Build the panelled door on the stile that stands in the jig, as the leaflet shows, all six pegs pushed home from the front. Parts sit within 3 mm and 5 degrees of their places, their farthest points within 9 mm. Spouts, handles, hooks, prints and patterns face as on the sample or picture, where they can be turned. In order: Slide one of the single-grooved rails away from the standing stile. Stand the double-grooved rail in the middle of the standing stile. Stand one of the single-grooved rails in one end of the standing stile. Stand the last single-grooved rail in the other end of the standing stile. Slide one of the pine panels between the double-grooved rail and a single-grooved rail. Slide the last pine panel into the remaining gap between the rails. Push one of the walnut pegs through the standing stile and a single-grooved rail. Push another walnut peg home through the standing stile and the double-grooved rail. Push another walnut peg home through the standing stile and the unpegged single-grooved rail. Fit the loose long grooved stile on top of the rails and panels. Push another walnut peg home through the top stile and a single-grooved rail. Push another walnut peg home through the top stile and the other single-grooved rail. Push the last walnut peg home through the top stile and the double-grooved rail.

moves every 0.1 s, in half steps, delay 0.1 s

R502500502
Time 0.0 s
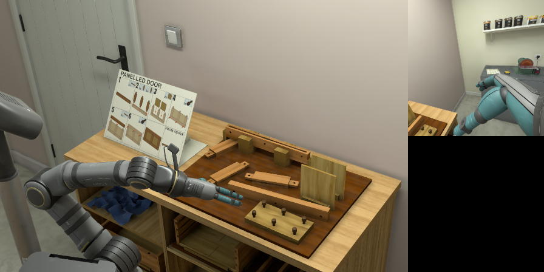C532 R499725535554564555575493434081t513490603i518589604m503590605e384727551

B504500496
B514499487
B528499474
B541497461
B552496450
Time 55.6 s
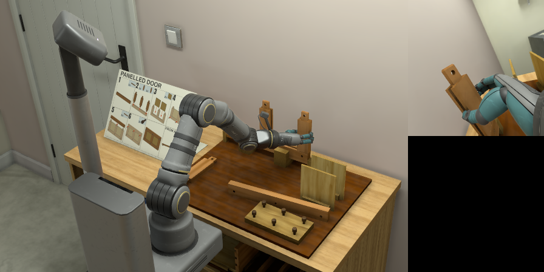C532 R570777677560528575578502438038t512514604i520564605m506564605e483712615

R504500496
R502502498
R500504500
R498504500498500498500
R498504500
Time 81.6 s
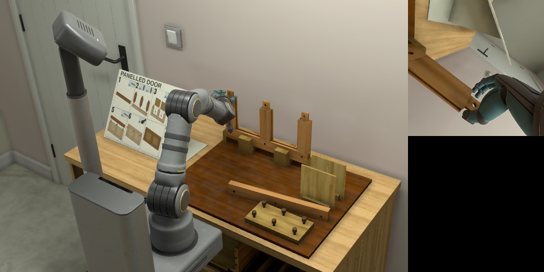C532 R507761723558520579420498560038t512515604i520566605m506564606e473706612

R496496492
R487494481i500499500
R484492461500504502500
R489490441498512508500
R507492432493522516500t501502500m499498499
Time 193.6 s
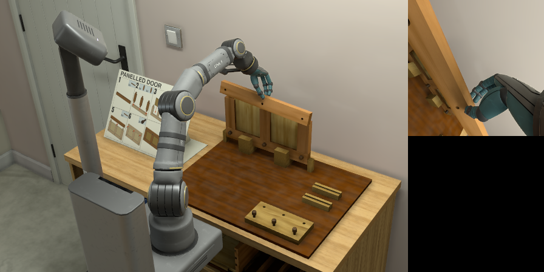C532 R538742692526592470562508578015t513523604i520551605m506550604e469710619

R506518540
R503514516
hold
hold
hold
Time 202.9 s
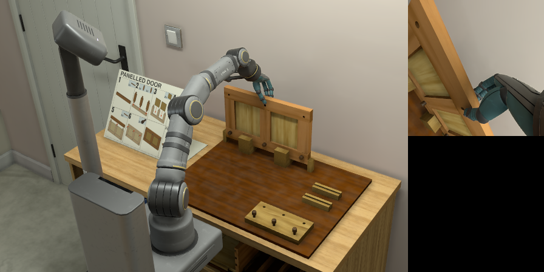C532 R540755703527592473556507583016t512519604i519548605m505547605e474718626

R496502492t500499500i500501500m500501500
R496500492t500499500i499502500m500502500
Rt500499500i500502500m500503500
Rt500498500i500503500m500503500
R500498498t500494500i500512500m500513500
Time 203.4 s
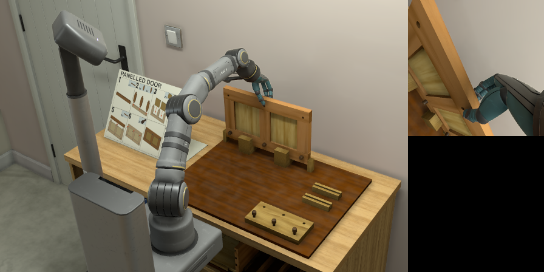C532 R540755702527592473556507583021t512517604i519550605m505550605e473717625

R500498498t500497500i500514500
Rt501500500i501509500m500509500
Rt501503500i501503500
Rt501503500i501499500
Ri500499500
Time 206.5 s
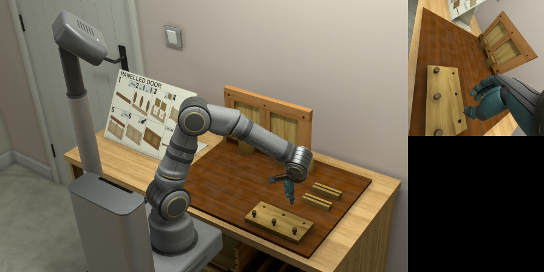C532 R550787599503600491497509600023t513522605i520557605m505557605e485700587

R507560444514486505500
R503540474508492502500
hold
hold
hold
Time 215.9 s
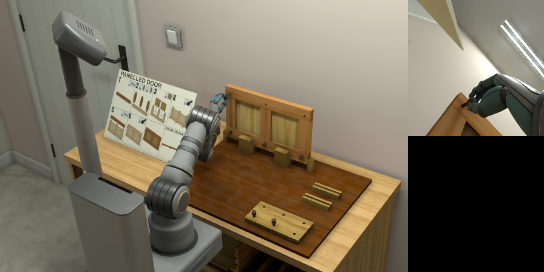C532 R503760716559487580490401491006t511531604i520550605m505549605e485731631

hold
hold
hold
R504500500t502508497i499495498m500496498
R502500498t499500500i500499500m500499500
Rt500499500i500501500m500501500
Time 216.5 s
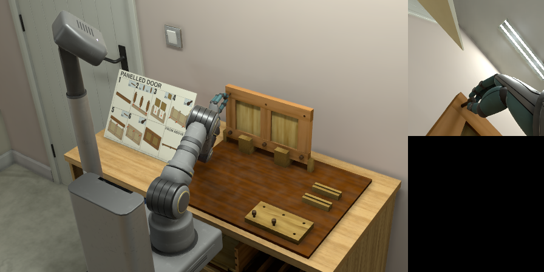C532 R503760716559487579490401491007t512531604i520551605m505550605e485731631

Rt500499500i500502500m500502500
R502500500t500498500i500502500m500502500
R500498498t500497500i500503500m500503500
R493496488t500497500i500504500m500504500
R485494477498498502500i500502500m500502500
R483490475490494508500t501495500i500503500m500503500
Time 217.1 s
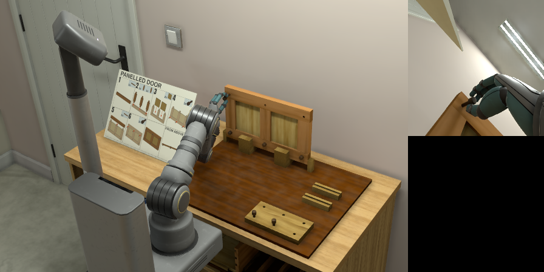C532 R503760715560487579490401491016t511527604i520555605m505554605e485731631

R489486481481490513500i500501500
R496482492471486519500t501494500i500503500m500504500
R504482500467484523500t501496500i500502500
R508482504463484524500t500495500i500504500m500505500
R510482506463486524500t500497500m500503500
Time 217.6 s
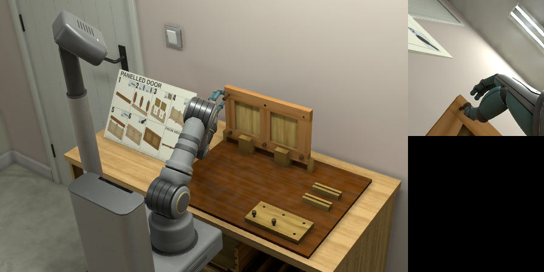C532 R501758713553507585502400508026t512520604i520559605m505558605e484720623

R510482508461488524500t500495500i500505500m500505500
R510482508461488522500t500497500i500503500m500502500
R510482510459490522500t501495500i500504500m500505500
R512482511459494522500t501497500m500502500
R509482512459496522500t500495500i500505500m500505500
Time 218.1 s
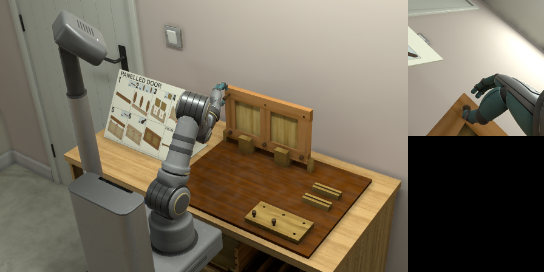C532 R502755715541540582516408537038t513514604i520564605m505564605e480707610

R512482511459498520500t500498500i500502500m500502500
R511482513457500520500t500496500i500505500m500505500
R511484513457504522500t500498500i500502500m500502500
R511484513457506522500t500495500i500505500m500505500
R509486512459508522500t500498500i500502500m500502500
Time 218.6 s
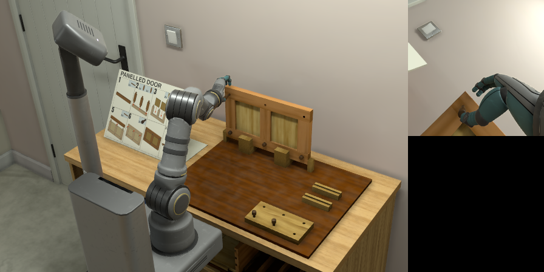C532 R505753717533569564530428562048t513509604i520569605m505569605e474701602

R507484512463508520500t500495500i500505500m500506500
R505484512469510519500m500504500
R505484514471510519500
R507484514469512519500t500496500i500504500m500503500
R507488514467514523500m500503500
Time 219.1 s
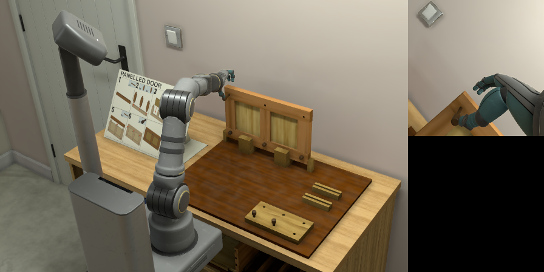C532 R506750719526587543544450575059t513504604i520575605m505575605e470701603

R507492512465516524500t500496500i500504500m500504500
R506496510465514524500
R506502508471512521500t500498500i500502500m500502500
R504506504479508515500
hold
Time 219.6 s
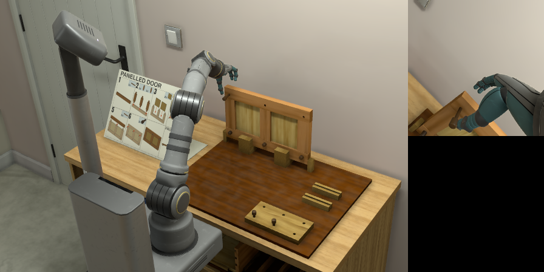C532 R507749721514597518558477578068t513499604i520579605m505579605e476707612

R502504498496502504500
R502500498
hold
hold
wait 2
R502514496
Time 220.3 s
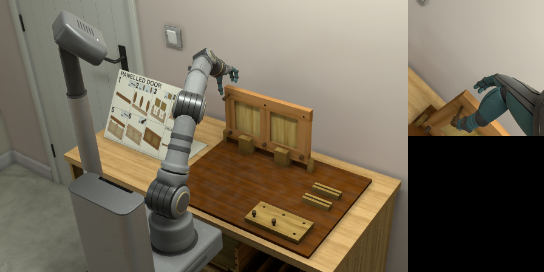C532 R507750721512598515559481578068t513499604i520579605m505579605e477709614

R502528494
R502538494
R500536496t500504500i500497500m500497500
R500524498502500500500t500505500i499498500m500498500
R500512498504500498500t500514501i499493501m500493500
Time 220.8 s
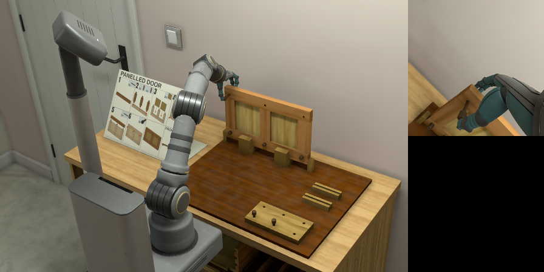C532 R507756720512598515559481578065t513501604i520578605m505578605e477708613

R502502500t500504500i500496500m500496500
Rt500506500i500497500
R504500504502500498500t501516499i500493500m500493499
R504498504t501521498i499492500m500492499
R504498504504500498500t502529496i499487500m500488499
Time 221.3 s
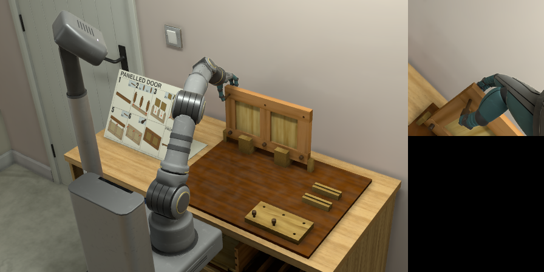C532 R507757721513598517559479578057t513506605i520575605m505575605e477708613

R504498504504498496500i499487500
R506498506506498496500t502530495i499486500m500487498
R506500506506500494500t501529495i499488500m500489498
R506500506508500494500t501530495i499488500m500489498
R506500504508500494500t501528495
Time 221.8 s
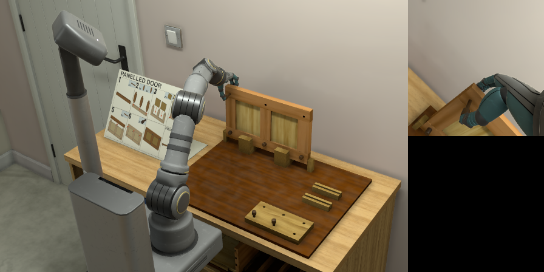C532 R507757722515597520558475577053t513507605i519572606m505572605e477708613

R506498506508500494500t502529495
R506498506508500494500t502528495i500490499
R506498506508500494500t502529495i500489499
Rt502532493i500489499m500490497
Rt502533493m500490498
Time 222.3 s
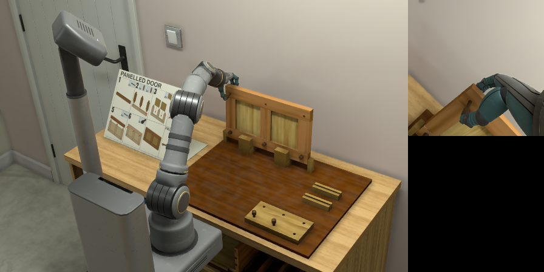C532 R508757723518595524558470576050t513508605i520570606m505570605e476708613

Ri499489499
hold
hold
hold
hold
hold
hold
hold
hold
hold
Ri500489499
hold
hold
hold
hold
hold
hold
hold
hold
hold
hold
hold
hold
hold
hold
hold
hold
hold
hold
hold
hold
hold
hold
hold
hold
Rm499489497
hold
hold
Rt503532493m500490498
hold
hold
hold
Rt502532493
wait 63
R502496500500500500500
R502496498496502502500
R500496498494502504500t501532493m500489497
R500496498494502506500i499488499
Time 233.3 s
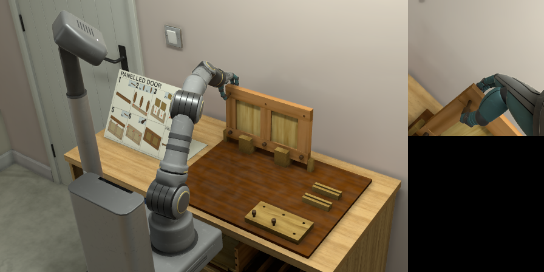C532 R508757723517596523558472576049t513509605i520571605m505571605e476708613

R498496496494502506500t502529493
R498496496492502506500t502526494i499488499m500488497
Rt503533489i499479496m500479494
R500498498498500502500
Rt503533489m499480495
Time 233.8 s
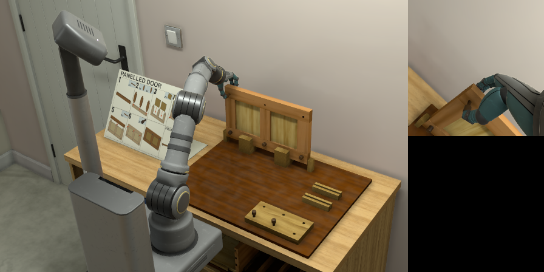C532 R507756722513598517561479577043t512514604i520569605m506569605e477709615

Rm499483495
Ri498483497
R502498500500500500500t503533489
hold
hold
hold
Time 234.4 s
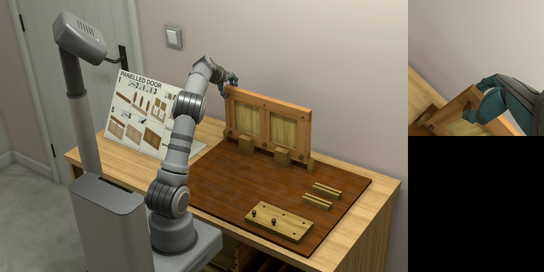C532 R507756722512598516561480577040t512514604i520566605m506567605e477709615

hold
hold
hold
hold
hold
Rt504533489
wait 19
Rt504533489
hold
hold
hold
hold
hold
hold
hold
hold
hold
hold
Rt505533489
hold
hold
hold
hold
hold
hold
Rm499484496
hold
hold
hold
hold
hold
hold
hold
hold
Rt504533489
hold
Ri499484497
Rt503528492i499487498m499486497
R502498500498500502500t504533489i499484497m499484495
R502498500496502504500
R504498502i499483497m499483495
R504498502498502504500
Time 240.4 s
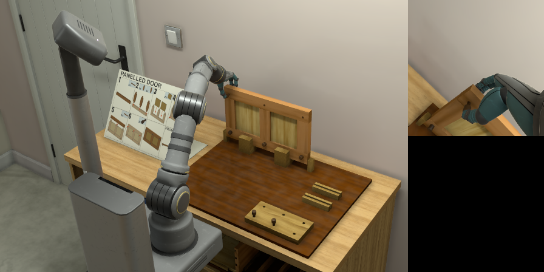C532 R507756722512598515561481577040t513515604i520566605m505566605e478709615

R502498502498502502500
R502496500496500502500i498484497
R502496500496500502500
R504496500496500504500
hold
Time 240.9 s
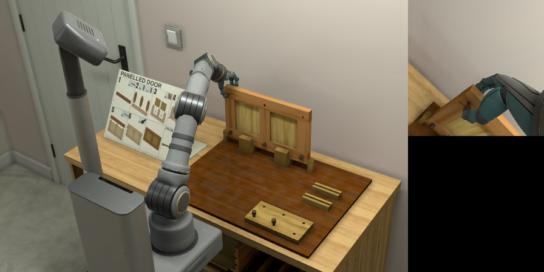C532 R507756722510599512561484577039t513514604i520566605m505566605e479711616

R504498502498502504500m500484495
R504496500496500502500
R504496502496500504500
hold
hold
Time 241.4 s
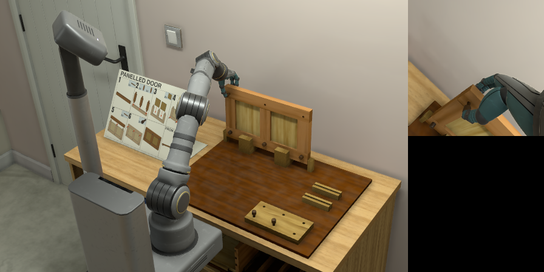C532 R508756723508599510562487578039t513514604i520566605m506566605e479712618

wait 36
Rt505534489
hold
Rt505534488
hold
hold
hold
hold
hold
hold
hold
hold
hold
hold
hold
hold
hold
hold
hold
hold
hold
hold
hold
R500500498506500494500
R500504496513500489500
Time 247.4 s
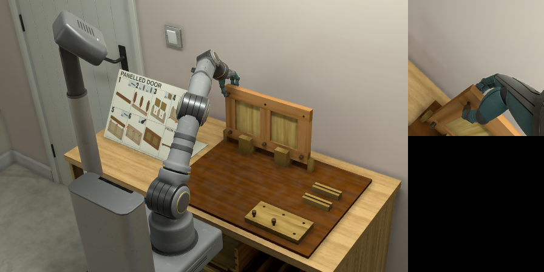C532 R508756723507599510562488578039t513514604i520566605m506566605e480713618

R500504496515500489500
R500502496510500492500
R502502498506500496500
R502502500506500496500
hold
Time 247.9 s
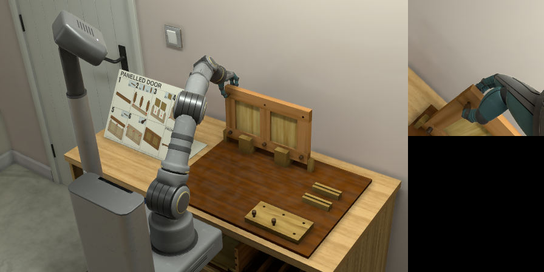C532 R508756723513598517560479577038t514516604i520566605m506566605e478710615

R502500498506500496500t503532489
hold
R502500500504500496500t503531489
R502500500504502496500
R502500500506502496500
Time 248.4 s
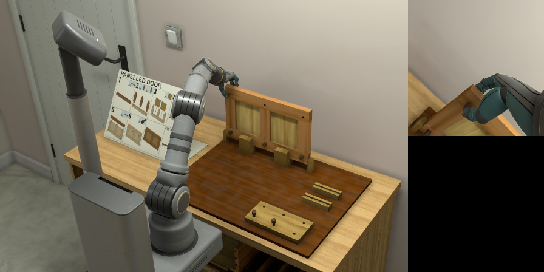C532 R508756723515597520560475576035t514517604i520565605m506565605e477709614

R502500498506500496500i499485497
R502500498506500496500t502529490
R502500498504500496500
R502500500504500496500
hold
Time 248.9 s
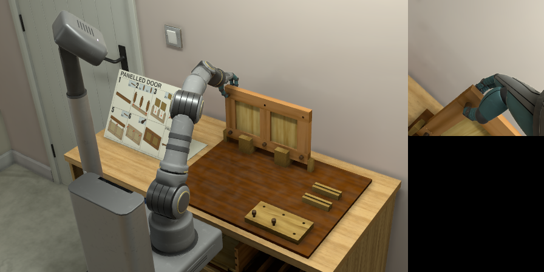C532 R508757723517596523560471575033t514519604i520564605m505564605e476708613

hold
Rt502527490
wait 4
Ri499486497m499486496
Rt502530488i498481495m499481494
hold
Rt502531488m500482494
Ri499484496m500484495
